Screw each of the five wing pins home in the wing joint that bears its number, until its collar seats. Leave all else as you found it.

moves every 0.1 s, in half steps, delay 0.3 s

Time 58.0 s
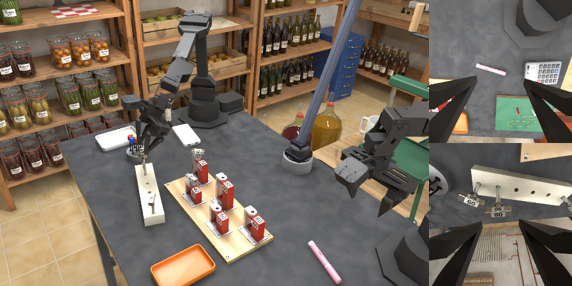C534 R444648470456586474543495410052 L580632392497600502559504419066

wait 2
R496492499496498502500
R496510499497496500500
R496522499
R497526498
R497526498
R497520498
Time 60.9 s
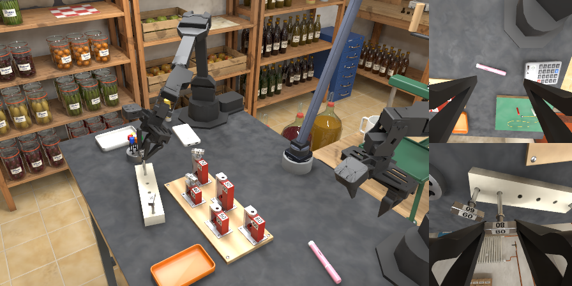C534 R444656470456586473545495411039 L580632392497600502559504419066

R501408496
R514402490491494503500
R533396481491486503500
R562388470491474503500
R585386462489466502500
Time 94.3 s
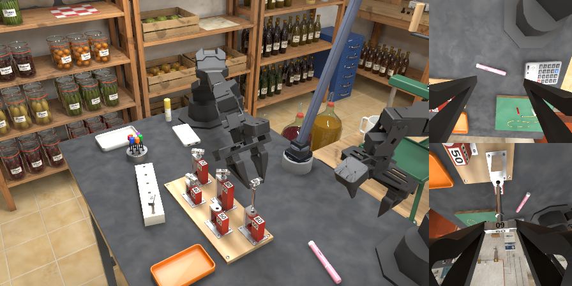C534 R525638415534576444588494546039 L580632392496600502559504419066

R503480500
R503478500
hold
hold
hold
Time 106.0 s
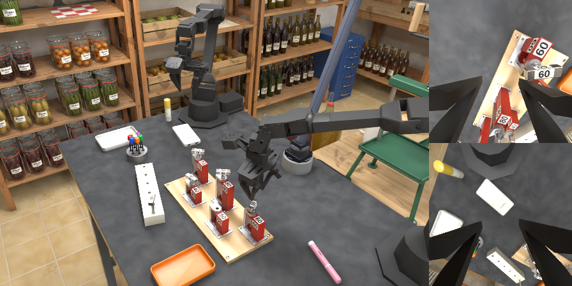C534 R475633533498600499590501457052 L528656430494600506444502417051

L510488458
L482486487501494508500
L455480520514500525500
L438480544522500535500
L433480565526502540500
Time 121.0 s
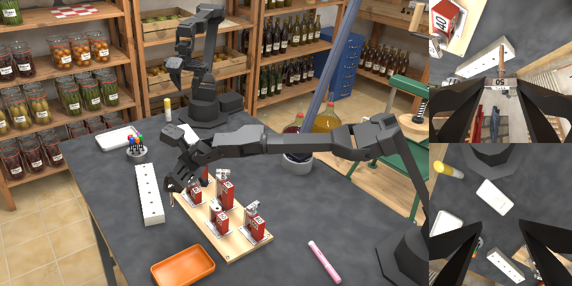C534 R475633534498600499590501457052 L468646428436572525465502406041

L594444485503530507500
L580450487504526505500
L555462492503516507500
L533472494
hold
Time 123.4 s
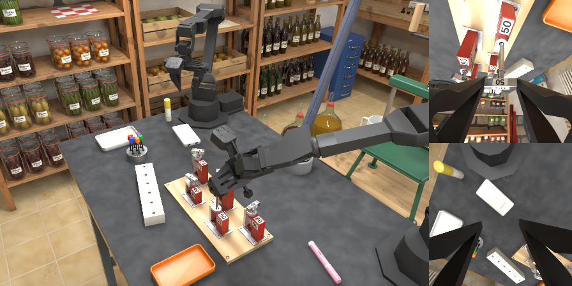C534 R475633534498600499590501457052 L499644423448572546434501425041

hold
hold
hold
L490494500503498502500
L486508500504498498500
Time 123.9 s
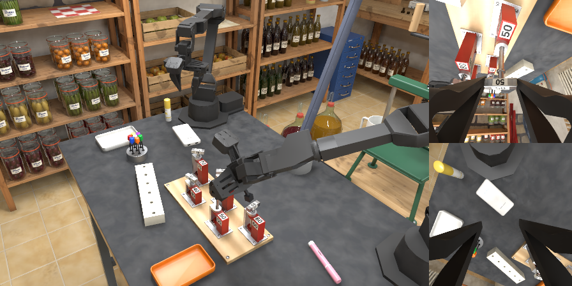C534 R475633534498600499590501457052 L499646423447571546434500425041

L487528498503498495500
L492540497501498496500
L495536497
L497532498
L497524498
L497518498
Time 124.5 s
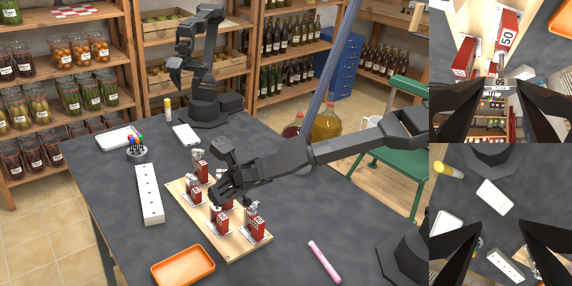C534 R475633534498600499590501457052 L499651423449573546435503424041

L497510498
L497506498500498503490
hold
hold
hold
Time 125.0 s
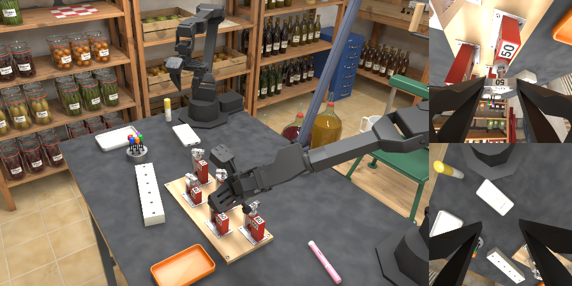C534 R475633534498600499590501457052 L499657423449573546435503424040

hold
L496494499491500492512
L493486503484502484500
L494480505477502477500
L493474510472506478500
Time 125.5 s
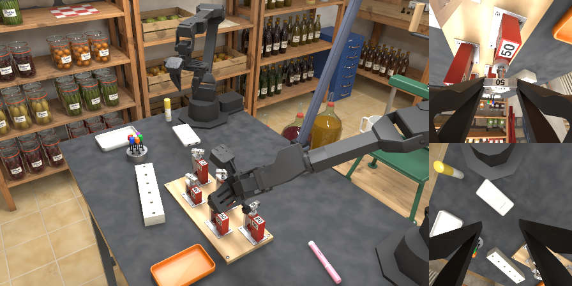C534 R475633534498600499590501457052 L499657423448572546435502424040

L497482508468506476500
L497486505467506474500
L496488502468504473500
L496488502468504473500
L497490500469504471500
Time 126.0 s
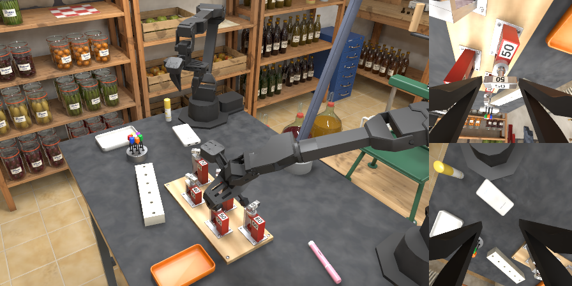C534 R475633534498600499590501457052 L499657424462585536436503423052

L497490500469504471500
L498488499469502471500
L496486502471500475500
L483480515489502492500
L463476525506502512500
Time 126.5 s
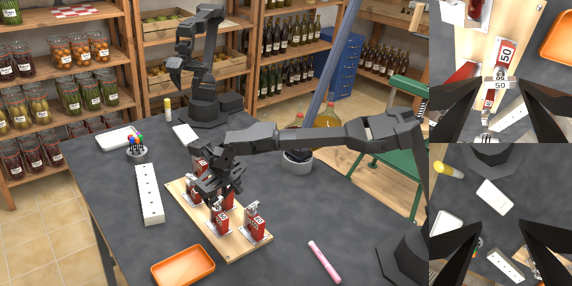C534 R475633534498600499590501457052 L499658424483597516435501424052

L449474518519502525500
L444476503522500528500
L465476480511498515500
L493476461497496500500
L516478443485498490500
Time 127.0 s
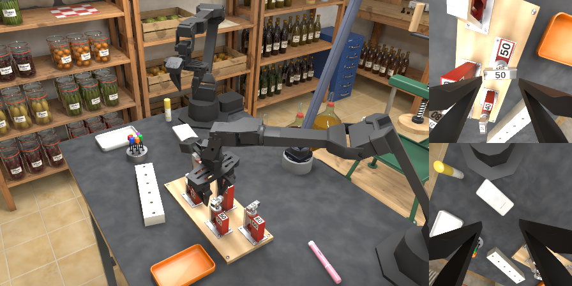C534 R475633534498600499590501457052 L496657427490599510434500425052

L527482433480502484500
L531488431478502482500
L528492422478500482500
L517492424484498489500
L506492431487498494500
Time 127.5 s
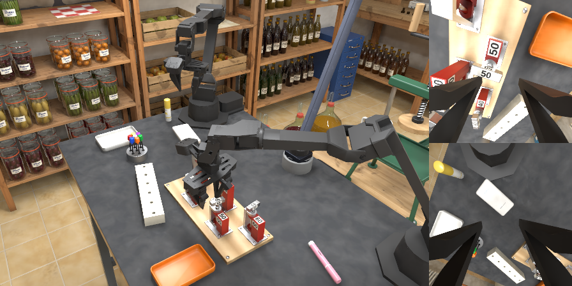C534 R475633534498600499590501457052 L495656422490599510434501425052

L506492456491496496500
L509492484
L490488518507498507500
L464482538520502521500
L446482560529500532500
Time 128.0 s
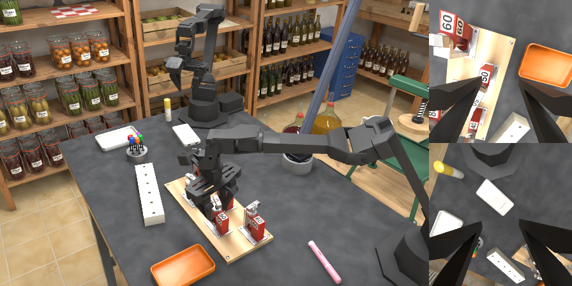C534 R475633534498600499590501457052 L500657410500600499434499425052

L441482574531500536500
L449482594530498533500
L468482602526504525500
L486482600520506516500
L495482587514506512500
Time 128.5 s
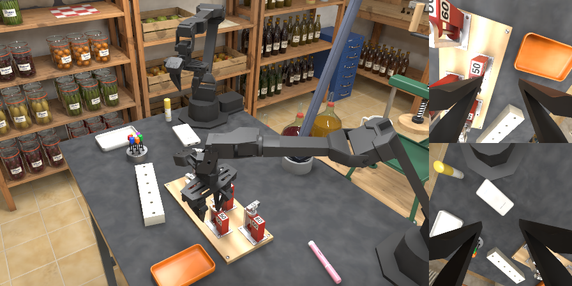C534 R475633534498600499590501457052 L493657412489599507435499424051

L493482551512502511500
L491484520509502508500
L505482486496500499500
L526478462482498487500
L542478439473498476500
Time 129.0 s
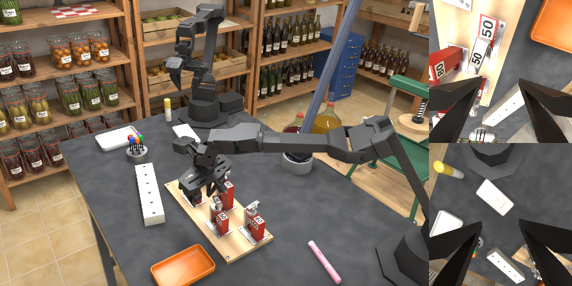C534 R475633534498600499590501457052 L489656426478596519435501424052

L543476428471500475500
L536482406472502478500
L522488398475498483500
L508490398481494492500
L496490400486492495500
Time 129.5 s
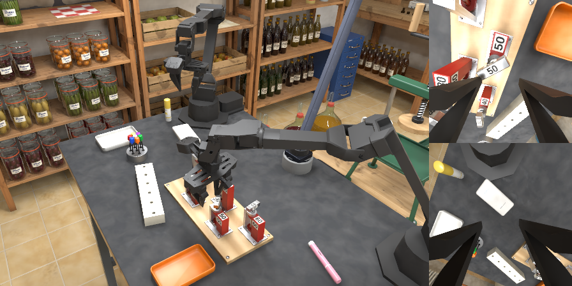C534 R475633534498600499590501457052 L496657425490599511433502426052

L498490423490488498500
L503488461
L487486505505496511500
L463480540518502523500
L447478566529502532500
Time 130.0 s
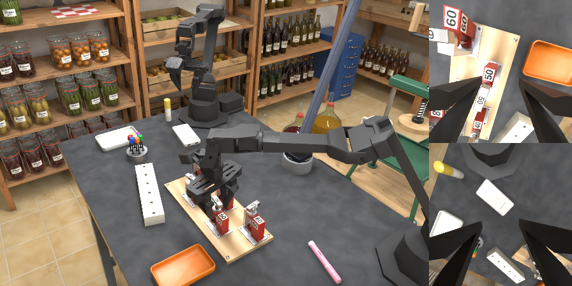C534 R475633534498600499590501457052 L500657412500600500433500426052

L444476578532500534500
L450476597532498534500
L467478604528504527500
L485480602521506519500
L498480591514506512500
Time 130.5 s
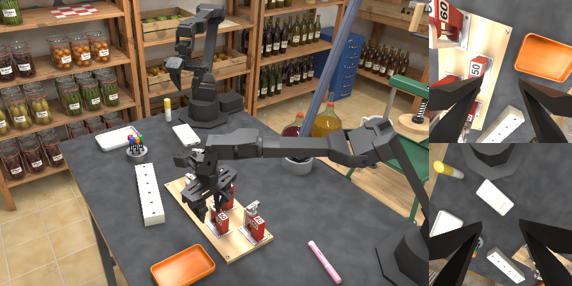C534 R475633534498600499590501457052 L495658411492600506434499424051

L494480557511504512500
L493478524
L507476490496502499500
L526472462482498487500
L541470441473498479500
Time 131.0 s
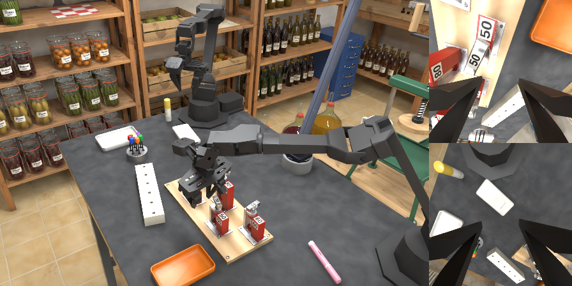C534 R475633534498600499590501457052 L489657426478596519435501424052

L543472425470500477500
L535476408473500479500
L524480400477498484500
L508484398481494492500
L495484402487492498500
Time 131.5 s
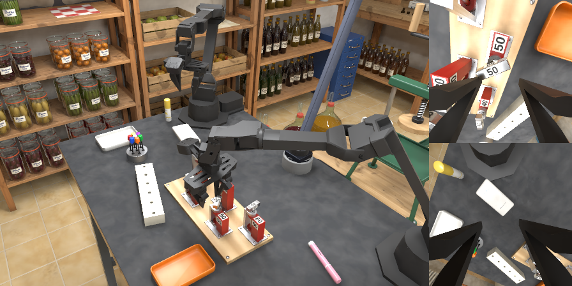C534 R475633534498600499590501457052 L495658425488598513434501425052

L497486424488490499500
L502486462493492500500
L488482504506496509500
L464478538518500523500
L447478563529500532500
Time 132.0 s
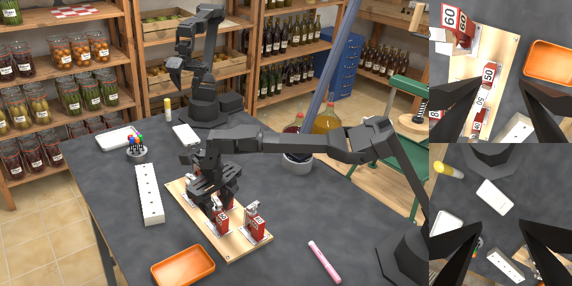C534 R475633534498600499590501457052 L500658412500600500433500426052

L444476578534500536500
L453476599533500533500
L468478602528504527500
L484478593518506520500
L490478574512502514500
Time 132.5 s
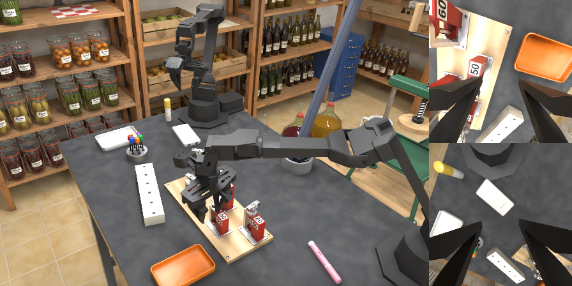C534 R475633534498600499590501457052 L495658411492599506435499424051

L492478550511502512500
L487478525511502512500
L483478500
hold
hold
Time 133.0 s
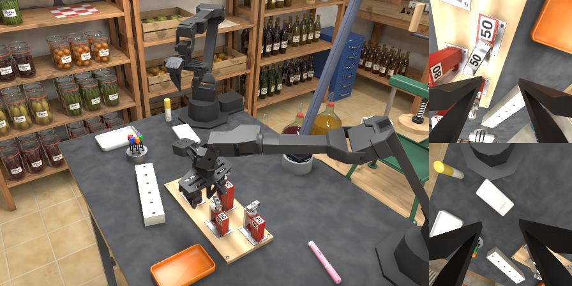C534 R475633534498600499590501457052 L489658426478596520435501424052

hold
hold
L517474490489500495500
L536472476479500485500
L549472451470500477500
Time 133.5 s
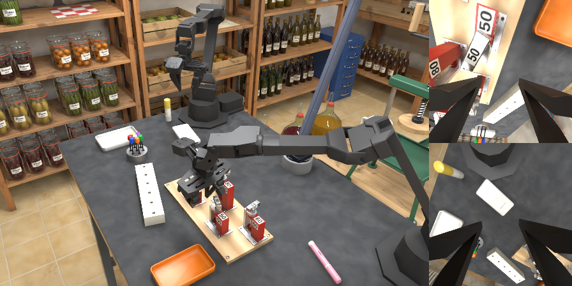C534 R475633534498600499590501457052 L488658426476595522435501424052

L547472428470504477500
L537476409473502479500
L528480407477498484500
L513480414484496491500
L507480434490496498500
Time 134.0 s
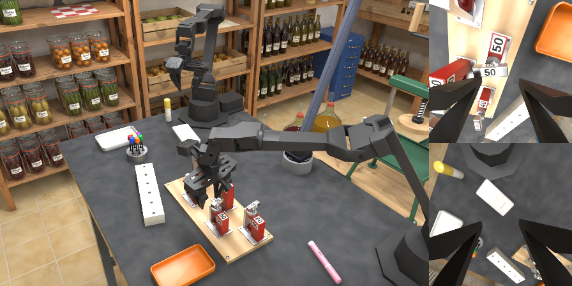C534 R475633534498600499590501457052 L496658424490599511434501425052

L507480459492496497500
L508478486
L489476516505500511500
L461474539519502525500
L444470563529500535500
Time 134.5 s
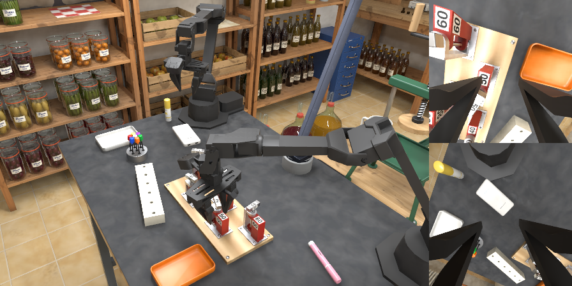C534 R475633534498600499590501457052 L500659411500600500434500425052

L442468579533498537500
L452468601532498534500
L465470602527504528500
L481470594520506521500
L490472574514502515500
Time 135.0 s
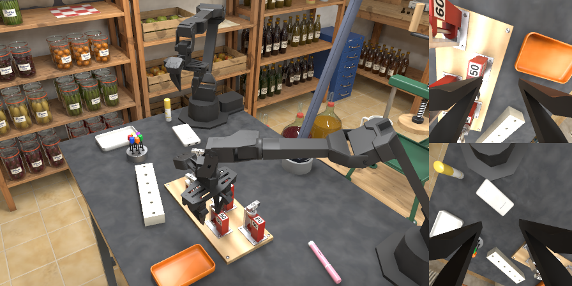C534 R475633534498600499590501457052 L494659412489599508436499423051

L493474551511502512500
L491476523509502511500
L505472489497498500500
L525470464484494489500
L542470439474490477500
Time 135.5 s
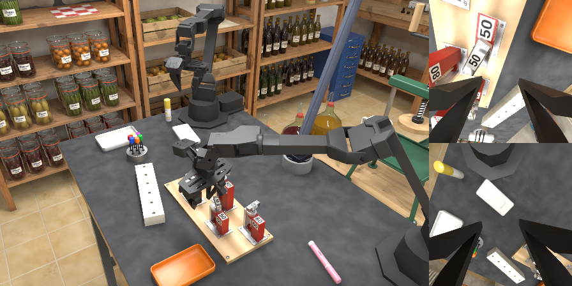C534 R475633534498600499590501457052 L489658425478596519435501424052

L546468423469490474500
L539472405473488476500
L528478397477484481500
L510480398482482490500
L498480401488480496500
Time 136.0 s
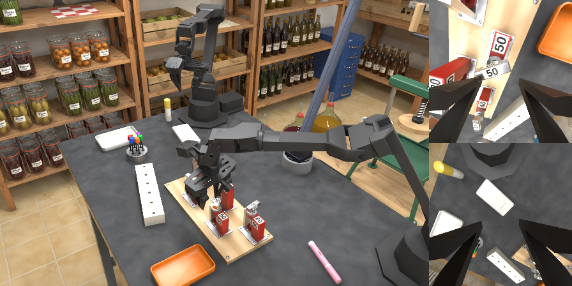C534 R475633534498600499590501457052 L494659425487598513436502423052

L500480430491480499500
L506480467494484498500
L487474505505488511500
L460470536514490525500
L446470560522490535500
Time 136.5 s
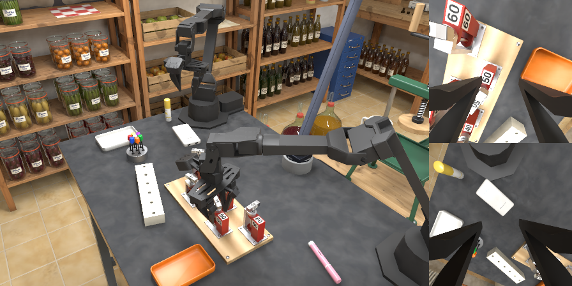C534 R475633534498600499590501457052 L501659411501600500443500418052

L445470579524488536500
L457470597523488533500
L471472597519494525500
L485474585512496518500
L495472574510494514500
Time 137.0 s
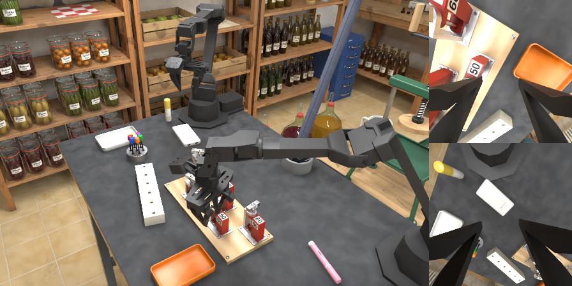C534 R475633534498600499590501457052 L496659411493600504451500413051

L496474555506494512500
L492474529508492510500
L491468503504480508500
L493464485500468503500
L502464487498460499500
